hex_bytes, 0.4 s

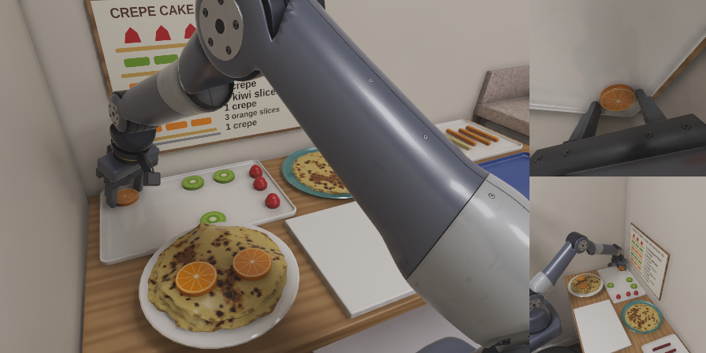R -298 416 596, -36 91 22, -52 0 -85, 59. Base. Camera 437, 0 53 85, 100 1 0

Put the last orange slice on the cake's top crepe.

8018097FE800800800845800800800
